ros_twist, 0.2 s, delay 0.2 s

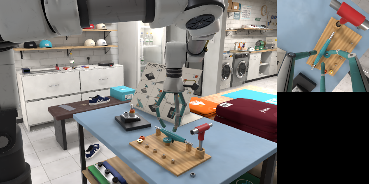R 573 -86 83, 0 0 -100, -100 -8 0, 49, tips 0 -31 199, 27 15 199, -27 15 199. Base. Camera 28 -695 437, 52 82 -25, 84 -54 0

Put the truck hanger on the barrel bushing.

twist: {linear: {x: 0.004, y: 0.001, z: -0.037}, angular: {x: 0.00, y: 0.00, z: 0.00}}
gripper: {position: 0.049}
thumb: {thumb_x: 0.000, thumb_y: 0.000, thumb_z: 0.000}
index: {index_x: 0.000, index_y: 0.000, index_z: 0.000}
middle: {middle_x: 0.000, middle_y: 0.000, middle_z: 0.000}
cmd_vel: {linear: {x: 0.000, y: 0.000}, angular: {z: 0.00}}
